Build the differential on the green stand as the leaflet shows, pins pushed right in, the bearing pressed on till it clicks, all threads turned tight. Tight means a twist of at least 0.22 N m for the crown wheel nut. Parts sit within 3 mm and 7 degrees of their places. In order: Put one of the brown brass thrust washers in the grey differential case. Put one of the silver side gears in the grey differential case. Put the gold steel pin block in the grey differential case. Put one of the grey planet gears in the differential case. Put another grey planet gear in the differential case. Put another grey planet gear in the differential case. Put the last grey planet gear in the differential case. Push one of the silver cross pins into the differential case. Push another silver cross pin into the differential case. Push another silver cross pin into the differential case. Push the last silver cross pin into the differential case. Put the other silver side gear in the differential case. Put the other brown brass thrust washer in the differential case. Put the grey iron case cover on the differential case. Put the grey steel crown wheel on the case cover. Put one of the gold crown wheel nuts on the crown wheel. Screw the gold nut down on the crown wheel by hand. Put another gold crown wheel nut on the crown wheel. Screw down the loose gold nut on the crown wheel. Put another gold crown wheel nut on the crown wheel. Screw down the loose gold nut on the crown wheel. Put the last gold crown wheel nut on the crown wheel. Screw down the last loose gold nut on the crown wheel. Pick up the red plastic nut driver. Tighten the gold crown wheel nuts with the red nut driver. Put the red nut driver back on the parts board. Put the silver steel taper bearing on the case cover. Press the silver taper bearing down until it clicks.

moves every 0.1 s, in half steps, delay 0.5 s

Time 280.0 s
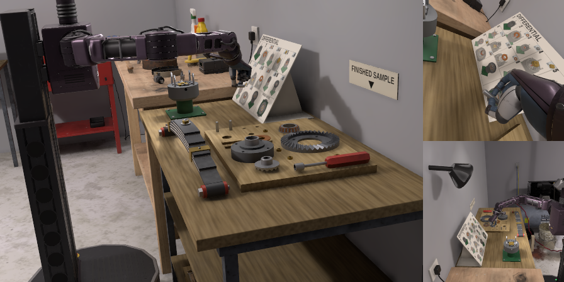C518 R519595692499600500552501585000t515530590i515547591m506538553r492536547l482535543e462545624

hold
hold
R489498519500494500500
R482498535500486500500
R471500560500476500500
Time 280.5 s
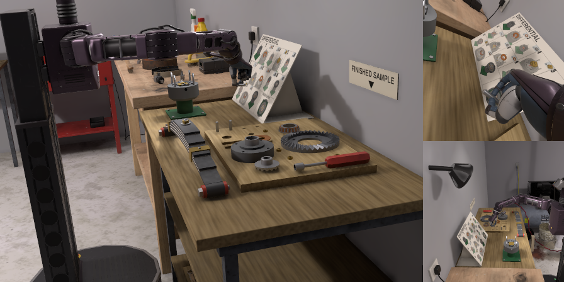C518 R518595692499600500552501585000t515530590i515547591m506538553r492536547l482535543e462545624

R462500578500470500500
R454498593500464500500
R449498602500460500500
R447498607500458500500
R449498607501458502500e517504581
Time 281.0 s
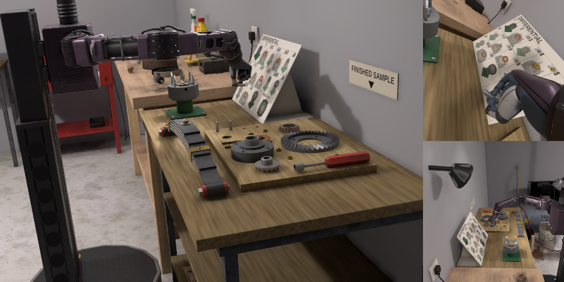C518 R516595697499600500547501588000t515530590i515547591m506538553r492536547l482535543e463546627

R450498604503458501500e512502585
R449498602502460499500
R450500595500462500500
R458500584500466500500
R469498564502476499500
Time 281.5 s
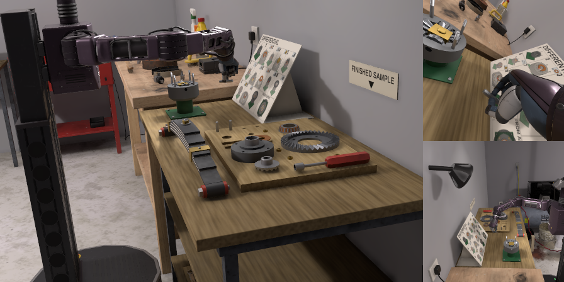C518 R504595722499600499514501599000t515530590i515547591m506538553r492536547l482535543e468548645

R478498542502484499500
R489498519
hold
R498500501500500500500
hold
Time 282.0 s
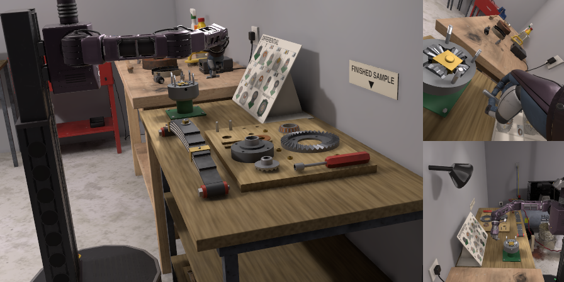C518 R493595745498600500481500598000t515530590i515547591m506538553r492536547l482535543e468551666

hold
R498498501
hold
hold
R490514498
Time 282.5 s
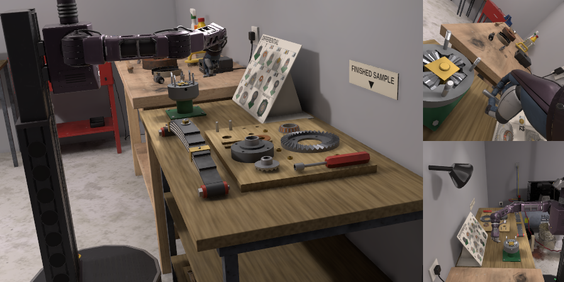C518 R491595749498600500476500597000t515530590i515547591m506538553r492536547l482535543e468551669

R482530495498500501500
R480536494e502514490
R482532495499500503500e501510493
R488518497
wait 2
R498500501
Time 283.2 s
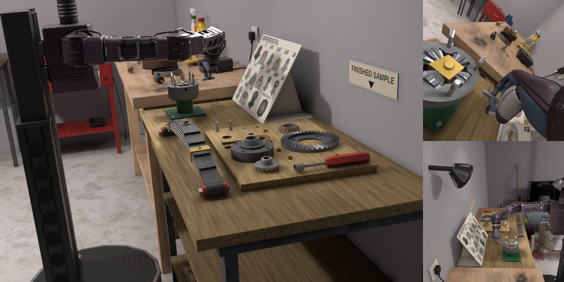C518 R489600748498600499476500597000t515530590i515547591m506538553r492536547l482535543e468553667

hold
hold
hold
R498500501
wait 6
R494500501499500503500
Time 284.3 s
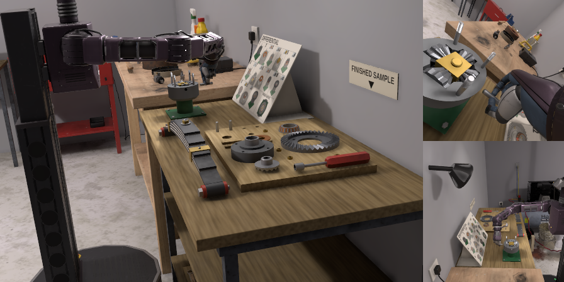C518 R487602747497600499476500597000t515530590i515547591m506538553r492536547l482535543e468554666

R489500501498498505500
R487500500
R488498499
R490498498
R491498500
hold
R496500500
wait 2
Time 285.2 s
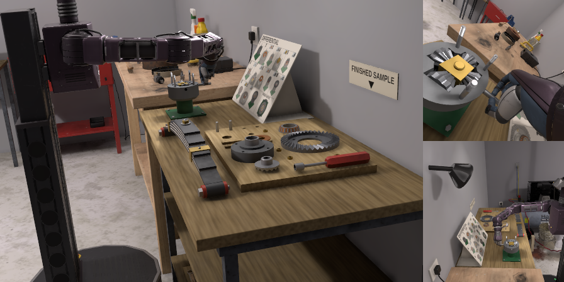C518 R485602747495600499475500597000t515530590i516547591m506538553r492536547l482535543e468554666

hold
hold
hold
R496498502498500505500
R492498502495500513500
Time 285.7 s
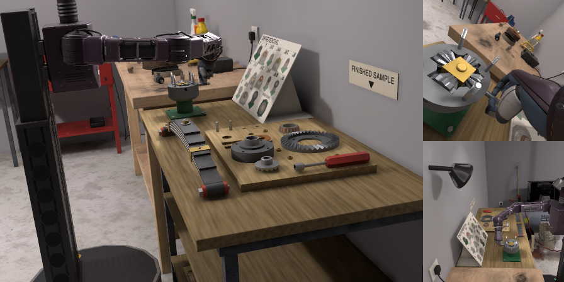C518 R485602747494600499475500597000t515530590i515547591m506538553r492536547l482535543e468554665

R488500499495500518500
R488500499495500518500
R490498498497500517500
R491498500496500515500t501505497i501496498
Rt500502499i500499499
Rt500499500i500501500
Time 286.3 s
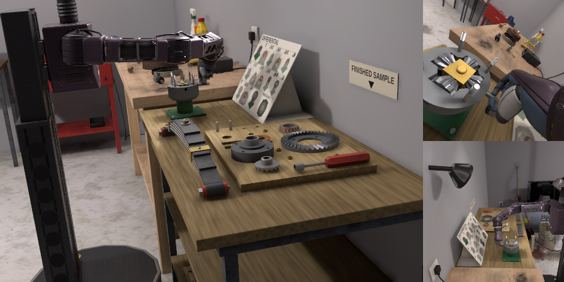C518 R483602747487599496475500597000t515530590i516547591m506538553r492536547l482535543e468555667

R496498502500500500500t500496500i500503500
Rt500494501i500505500
Rt500495500
Rt500498500i499504500m500499504r500500501l500500501
Rm500500505r500498505l501498503
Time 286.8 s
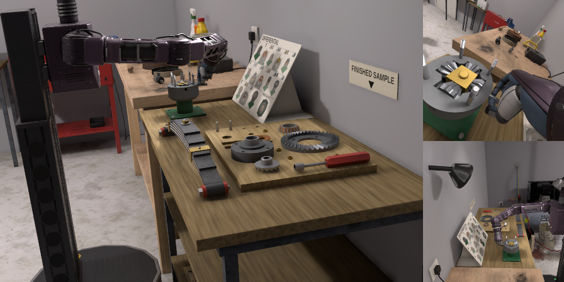C518 R482602746477597494475500597000t515530590i515548591m506538553r492536547l482535543e467557670

Rm500500505l500498504
Ri500501500m499500505r500499503l500499502
Rm499500504r500500502l500500501
Rm500499504r500500502l500500501
Rr500499502
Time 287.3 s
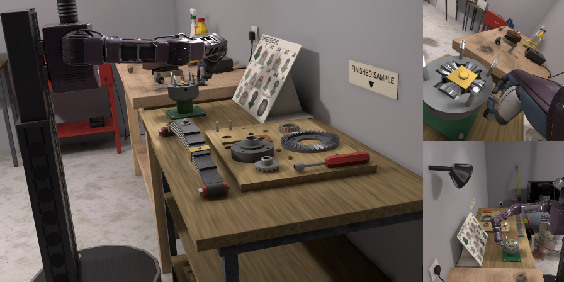C518 R482602746477597494475500597008t515525590i515553591m506537555r492535549l482535544e467557670

R500500500499500503500r500500502
R512502503496500511500m500500501r500500502l501500503
R523506507493500519500
R529506510496500515500
R527508509497500508500
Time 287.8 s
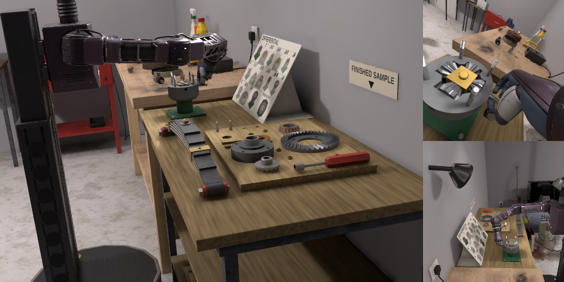C518 R482602746477597494475500597008t515525590i515554591m505536562r492534553l482533547e467557670

R520510504496500506500e476484565
R522502500500500500500e476474560
R528490493502502495500e484474536
R517488490502502495500e497484512
R507498483e510490489
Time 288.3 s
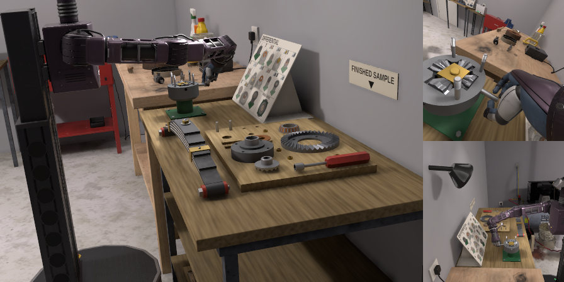C518 R487604748466594491475500597008t515525590i515554591m505536562r492534555l483533550e464558683

R499500485
R489502487
R481498493
R477498493
R476496496e513486463
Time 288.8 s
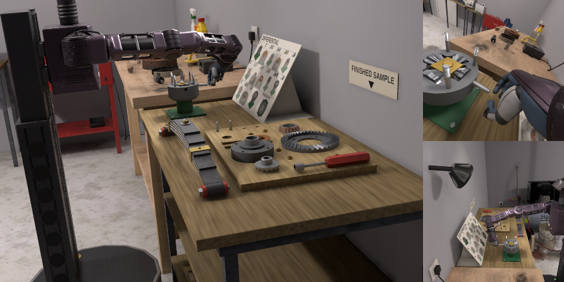C518 R492603746467594492476500597008t515525590i515554591m505536562r492534555l483533550e461553690

R476496496
R476498496
R476498496
R476496496e507496472
R480496496
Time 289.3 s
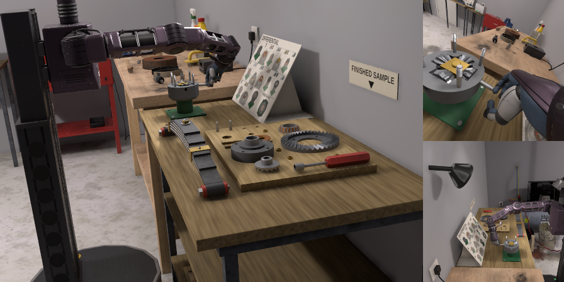C518 R488603744467594491476501597008t515525590i515554591m505536562r492534555l483533550e465547680

R485498496
hold
hold
hold
R509500505
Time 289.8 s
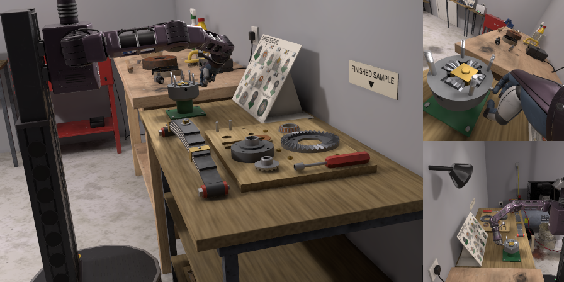C518 R483603742467594491476500597008t515525590i515554591m505536562r492534555l483533550e467545673

R519496507
R521482507
R519468507
R513466505
R508472503e500512504
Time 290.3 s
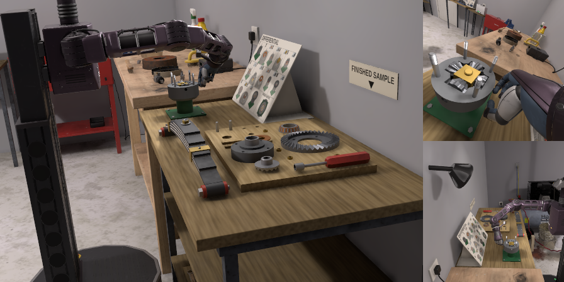C518 R483603742467594491476500597008t515525590i515554591m505536562r492534555l483533550e467545673

R504484503
R500494500
hold
hold
R507500488498506496500t499498500i499502500
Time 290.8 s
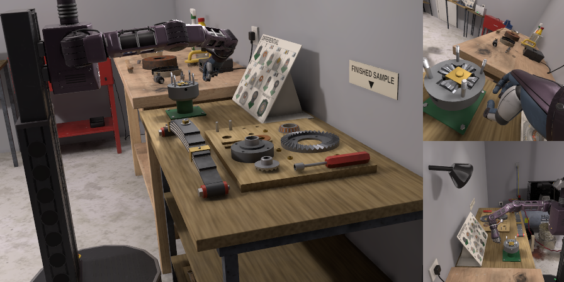C518 R487596744467594491476500597008t515525590i515554591m505536562r492534555l483533550e466546677

R517500472495512489500
R529498450491522482500i500502500
R539496433488530475500
R549498417485536469500
R554498410484540466500
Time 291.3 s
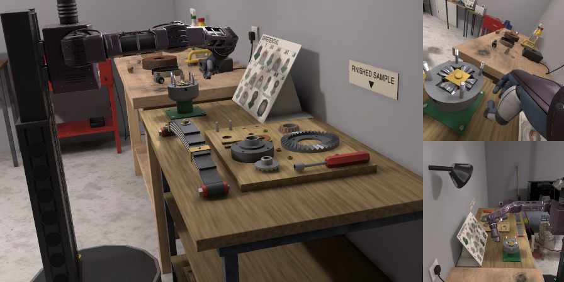C518 R488596743468594491477501597009t515524590i515555591m505536562r492534555l483533550e467547676

R558498408483542464500
R557498411484540466500
R552498419485536469500
R544498430485532474500
R531498450488524479500e491482477
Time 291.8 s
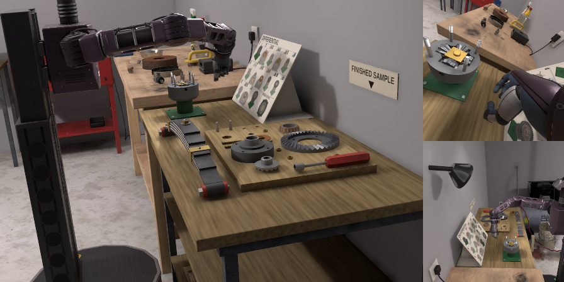C518 R500596725487598487506514599011t514523590i515557592m505536562r492534555l483533550e468536655

R518498469493516486500e498500481
R511500486497508493500
R503500496
hold
hold
